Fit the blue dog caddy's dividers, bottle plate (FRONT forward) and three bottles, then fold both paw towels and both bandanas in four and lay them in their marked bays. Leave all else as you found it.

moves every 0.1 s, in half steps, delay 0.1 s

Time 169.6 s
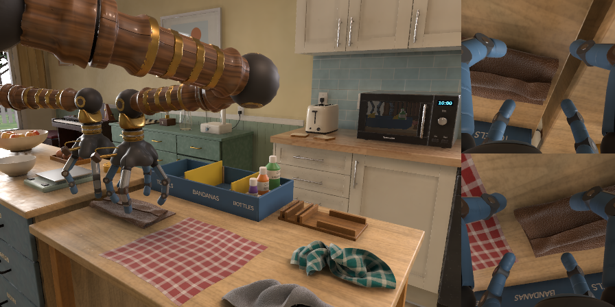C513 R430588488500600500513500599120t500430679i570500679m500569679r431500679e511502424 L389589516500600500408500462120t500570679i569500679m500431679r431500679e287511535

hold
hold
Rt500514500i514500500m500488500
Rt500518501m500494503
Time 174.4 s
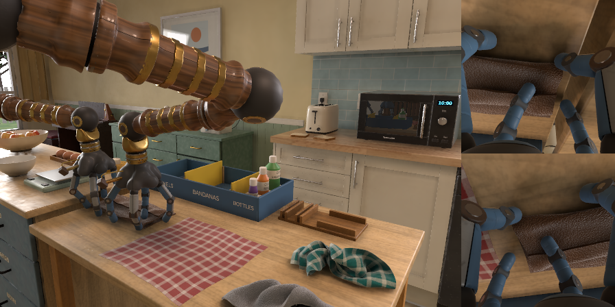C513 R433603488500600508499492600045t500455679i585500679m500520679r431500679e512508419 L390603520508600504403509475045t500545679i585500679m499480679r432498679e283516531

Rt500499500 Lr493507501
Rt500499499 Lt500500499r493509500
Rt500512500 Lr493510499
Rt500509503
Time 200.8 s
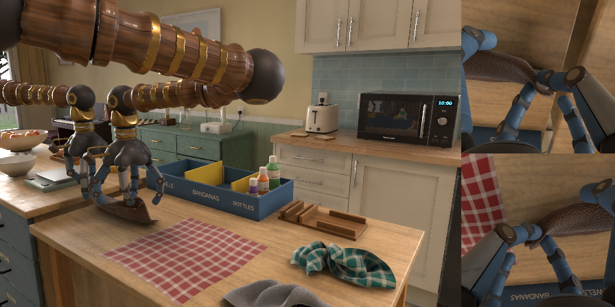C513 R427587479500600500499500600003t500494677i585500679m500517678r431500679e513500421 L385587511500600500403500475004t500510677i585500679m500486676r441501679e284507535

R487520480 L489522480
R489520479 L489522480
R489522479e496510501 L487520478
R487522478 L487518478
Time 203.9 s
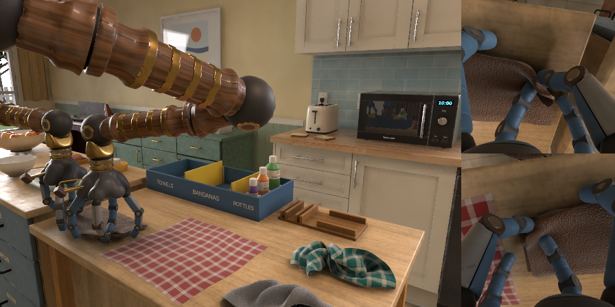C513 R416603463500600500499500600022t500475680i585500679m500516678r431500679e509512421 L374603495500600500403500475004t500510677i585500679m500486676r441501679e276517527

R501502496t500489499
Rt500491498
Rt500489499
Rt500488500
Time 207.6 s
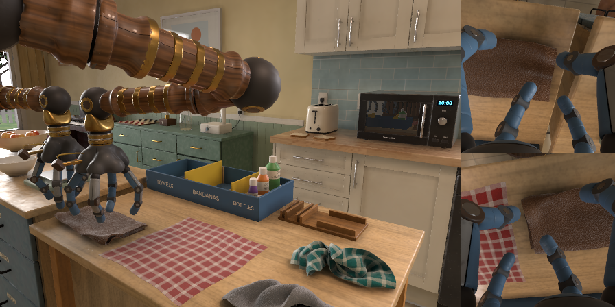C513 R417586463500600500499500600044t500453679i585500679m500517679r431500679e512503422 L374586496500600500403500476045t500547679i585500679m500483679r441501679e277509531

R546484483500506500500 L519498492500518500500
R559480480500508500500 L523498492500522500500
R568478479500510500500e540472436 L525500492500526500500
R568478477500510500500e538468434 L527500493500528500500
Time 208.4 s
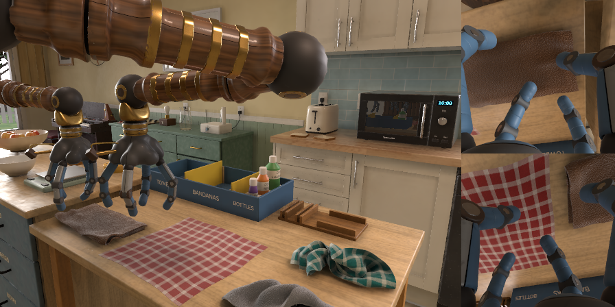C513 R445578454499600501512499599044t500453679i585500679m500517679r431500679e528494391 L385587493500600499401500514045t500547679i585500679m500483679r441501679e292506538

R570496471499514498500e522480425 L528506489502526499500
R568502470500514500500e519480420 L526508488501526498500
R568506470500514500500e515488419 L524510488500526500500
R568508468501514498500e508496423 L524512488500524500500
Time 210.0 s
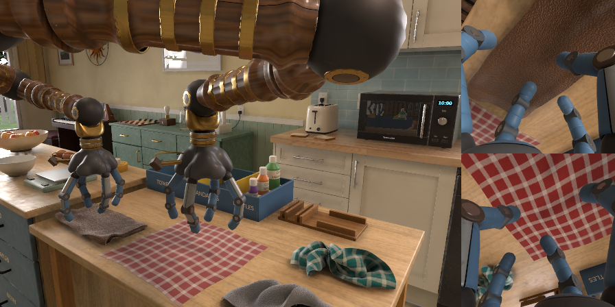C513 R485581438500600500538500593044t500453679i585500679m500517679r431500679e532487348 L400594487500600500420500561045t500547679i585500679m500483679r441501679e315505544

R498500499
R496500501 L498500499
hold
hold
hold
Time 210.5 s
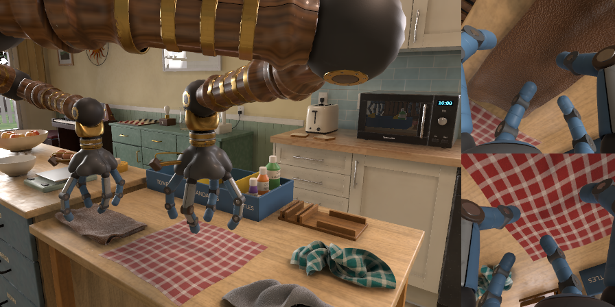C513 R484581438500600500538500593044t500453679i585500679m500517679r431500679e532487348 L400594487500600500420500561045t500547679i585500679m500483679r441501679e315505543

Lt500498500i509500500m500493500r484499501
hold
Lt500498500i508500500m500493500r484500501
Li504500500m500493500r484500499
Lm500493500r484500499
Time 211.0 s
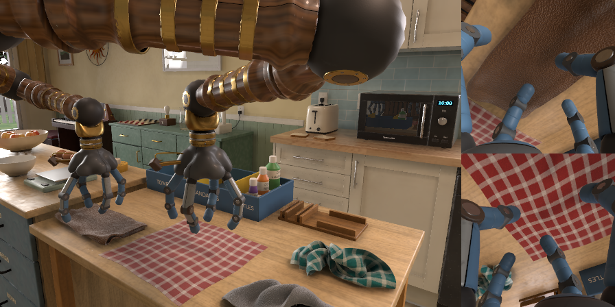C513 R484581438500600500538500593044t500453679i585500679m500517679r431500679e532487348 L400594487500600500420500561049t500545679i593500679m500476679r424500681e315505543

Lm500493499r485500498
Lm500493499r489500499
Lm500493499
Lm500492500
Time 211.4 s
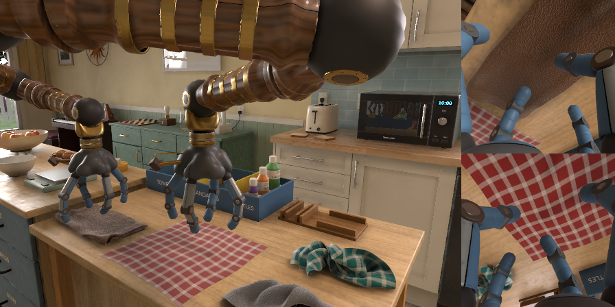C513 R484581438500600500538500593044t500453679i585500679m500517679r431500679e532487348 L400594487500600500420500561057t500545679i595500679m500468678r408500679e315505544

Lm500490501
Lm500490501r499500500
hold
hold
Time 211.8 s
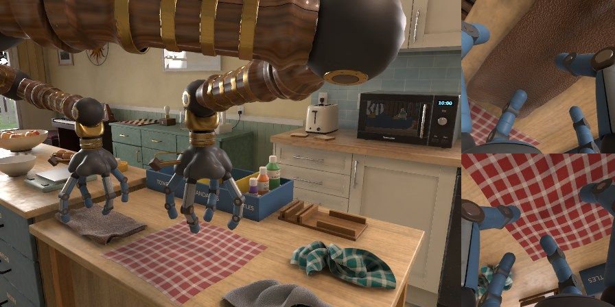C513 R484581438500600500538500593044t500453679i585500679m500517679r431500679e532487348 L400594487500600500420500561068t500545679i595500679m500457679r406500679e315505544

L496506499
L496514499
L496522499
L498526499
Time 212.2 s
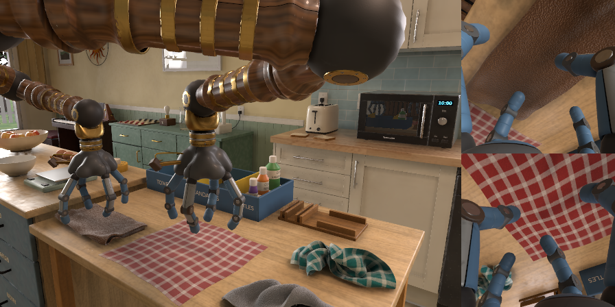C513 R484581438500600500538500593044t500453679i585500679m500517679r431500679e532487348 L400595487500600500420500561070t500545679i595500679m500455679r405500679e315506543

L498526499
L496522499
L496516499
L498512499
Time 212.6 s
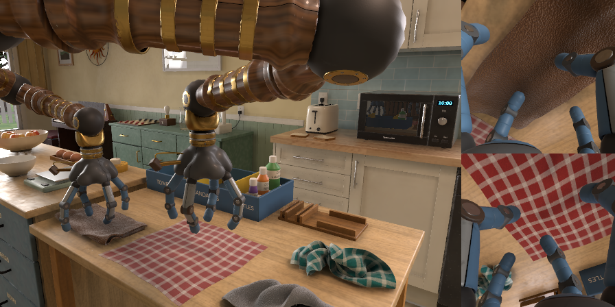C513 R484581438500600500538500593044t500453679i585500679m500517679r431500679e532487348 L400602487500600500420500561070t500545679i595500679m500455679r405500679e314510542

L498510499
L498506499
L498506499
hold
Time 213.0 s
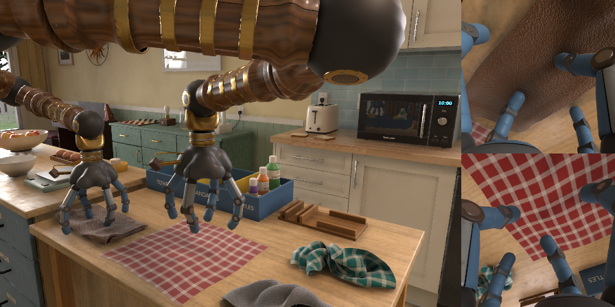C513 R484581438500600500538500593044t500453679i585500679m500517679r431500679e532487348 L400603487500600500420500561070t500545679i595500679m500455678r405500679e314510542

L498504499
hold
Lt500488501m500507502
Lt500491503
R498498499 Lt500491503
Lt500487500m500507501
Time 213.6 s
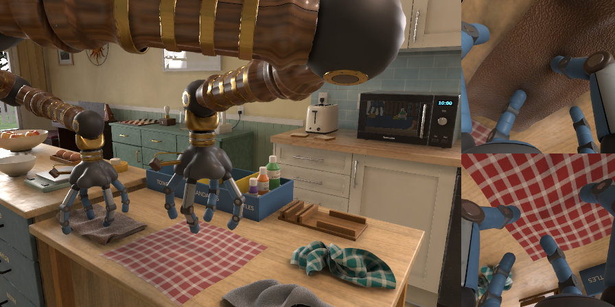C513 R484581438500600500538500593044t500453679i585500679m500517679r431500679e532487348 L400602487500600500420500561057t500537681i595500679m500460680r405500679e315510542

Lt500485498m500507501
Lt500488497m500507501
Lm500507500
Lm500508500
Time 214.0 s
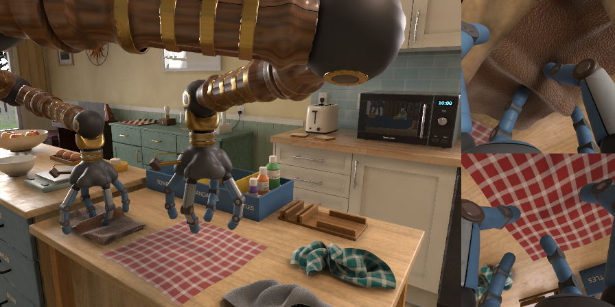C513 R484581438500600500538500593044t500453679i585500679m500517679r431500679e532487348 L400602487500600500420500561037t500523679i595500679m500467681r405500679e314510542

Lm500509499
Lm500509499
hold
Lm500504499
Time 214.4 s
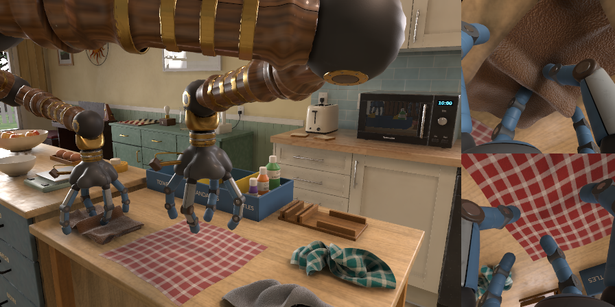C513 R484581438500600500538500593044t500453679i585500679m500517679r431500679e532487348 L400603487500600500420500561028t500523679i595500679m500475680r405500679e314510542

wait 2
Lt500490500m500507500
Lt500489499m500508499
Lt500487497m500509498
Lt500483493m500511496
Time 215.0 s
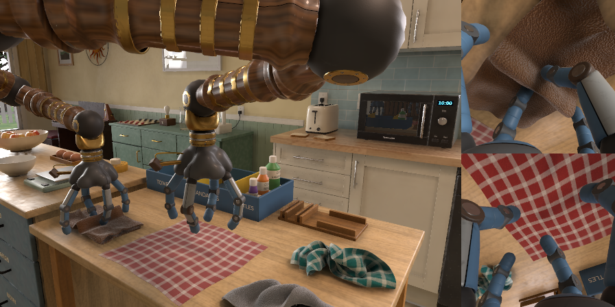C513 R484581438500600500538500593044t500453679i585500679m500517679r431500679e532487348 L400602487500600500420500561020t500517679i595500679m500477680r405500679e314510542

Lm501511496
Lt500489495m501511496
hold
Lm501512495
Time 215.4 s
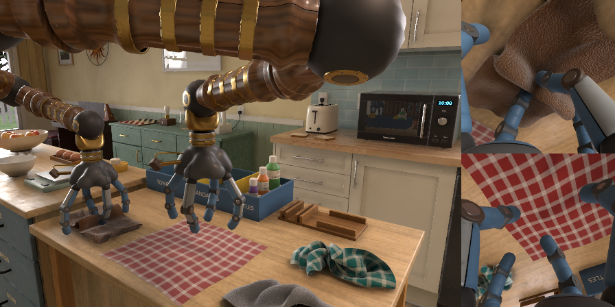C513 R484581438500600500538500593044t500453679i585500679m500517679r431500679e532487348 L400603487500600500420500561007t500508678i595500679m499482680r405500679e314510542

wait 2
L496502501
L496498501m501512494
L496490499m501513494
L496482499
L498474499e507480506
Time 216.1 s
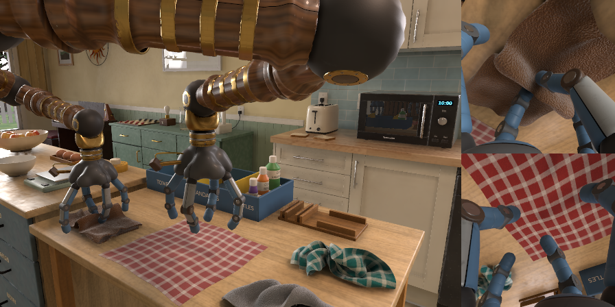C513 R484581438500600500538500593044t500453679i585500679m500517679r431500679e532487348 L400601487500600500420500561006t500508677i595500679m500482680r405500679e314509542

L498470499m500513494
L499470498
L498470499
L498468499m500513493
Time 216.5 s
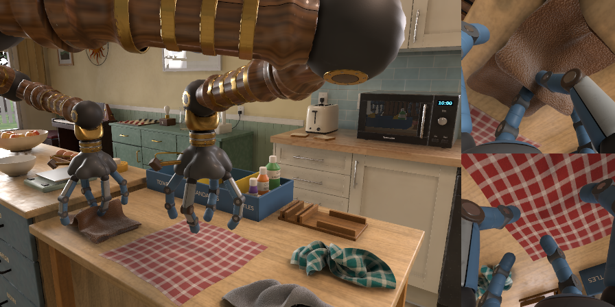C513 R484581438500600500538500593044t500453679i585500679m500517679r431500679e532487348 L400594487500600500420500560006t500508678i595500679m500483680r405500679e315505543

L498470499m500514493
L499470498
L498470499
L500470500
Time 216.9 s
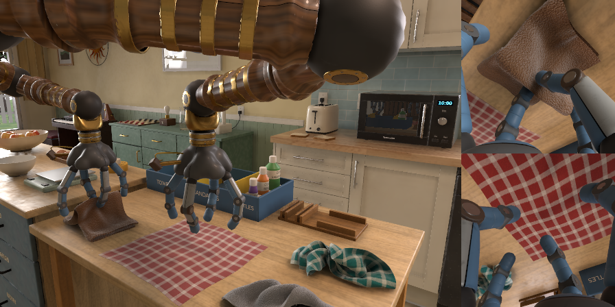C513 R484581438500600500538500593044t500453679i585500679m500517679r431500679e532487348 L400587487500600500420500561006t500508678i595500679m500483680r405500679e314502544

L501470502
L501468502
L503466505
L506464508
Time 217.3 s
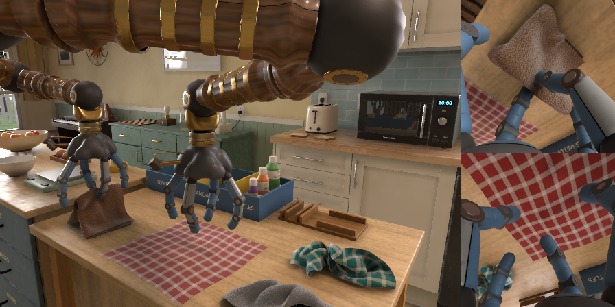C513 R484581438500600500538500593044t500453679i585500679m500517679r431500679e532487348 L400581488500600500420500561006t500508678i595500679m500483680r405500679e315499545

L507462512e507470506
L509462513
L511462513
L512462516
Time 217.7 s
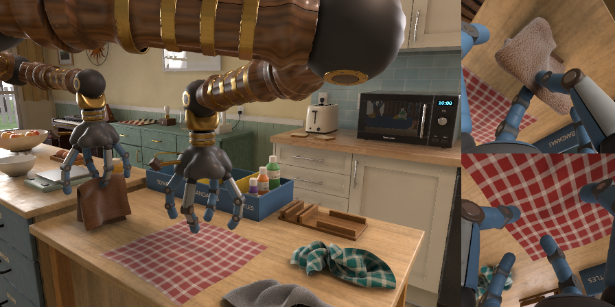C513 R484581438500600500538500593044t500453679i585500679m500517679r431500679e532487348 L403572491500600500420500561006t500508678i595500679m500483680r405500679e316492546

L512464516
L510464515
L510462515
L512462516
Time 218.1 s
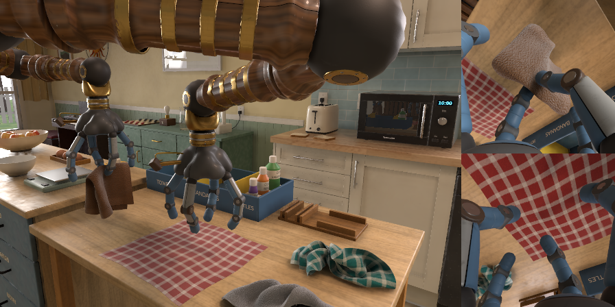C513 R484581438500600500538500593044t500453679i585500679m500517679r431500679e532487348 L406564495500600500420500561006t500508678i595500679m500483680r405500679e317487547

L512462516
L510462515
L510462515e503474503
L509466515e506474502
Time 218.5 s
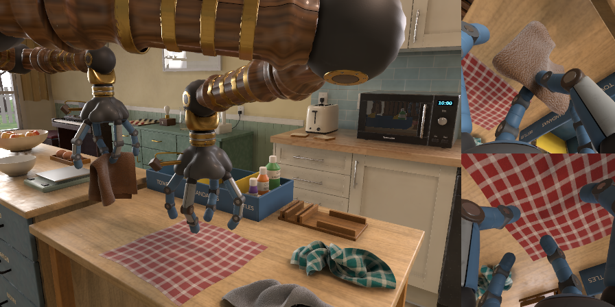C513 R484581438500600500538500593044t500453679i585500679m500517679r431500679e532487348 L409556498500600500420500561006t500508678i595500679m500483680r405500679e317482547

L509472513
L506480508
L501488502
L499494502
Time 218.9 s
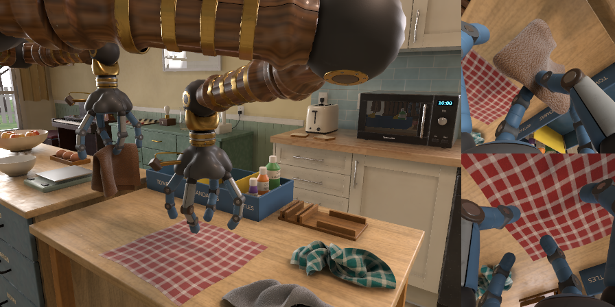C513 R484581438500600500538500593044t500453679i585500679m500517679r431500679e532487348 L411551500500600500420500561006t500508678i595500679m500483680r405500679e318479548

hold
hold
hold
hold
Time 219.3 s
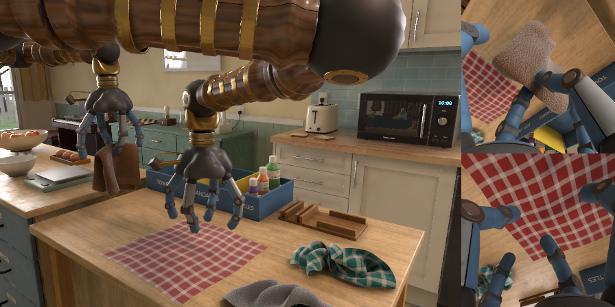C513 R484581438500600500538500593044t500453679i585500679m500517679r431500679e532487348 L411551501500600500420500561006t500508678i595500679m500483680r405500679e318479548

hold
hold
hold
hold
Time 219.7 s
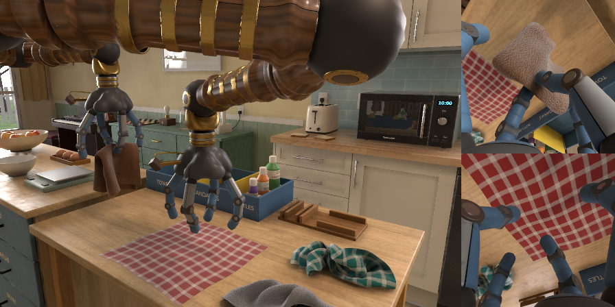C513 R484581438500600500538500593044t500453679i585500679m500517679r431500679e532487348 L411551501500600500420500561006t500508678i595500679m500483680r405500679e318479548

hold
hold
hold
hold
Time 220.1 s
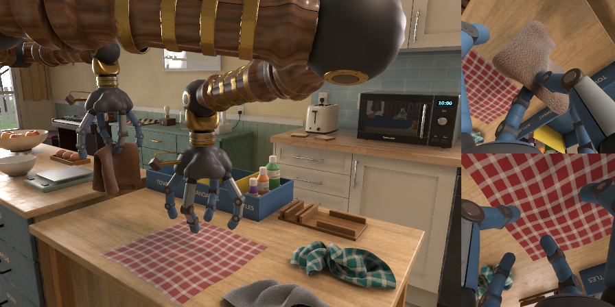C513 R484581438500600500538500593044t500453679i585500679m500517679r431500679e532487348 L411551501500600500420500561006t500508678i595500679m500483680r405500679e318479548

hold
hold
hold
hold
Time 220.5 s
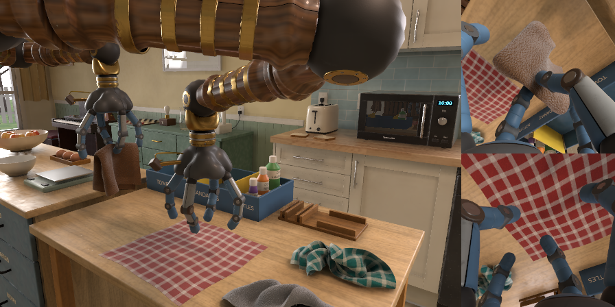C513 R484581438500600500538500593044t500453679i585500679m500517679r431500679e532487348 L411551501500600500420500561006t500508678i595500679m500483680r405500679e318479548

hold
hold
hold
hold
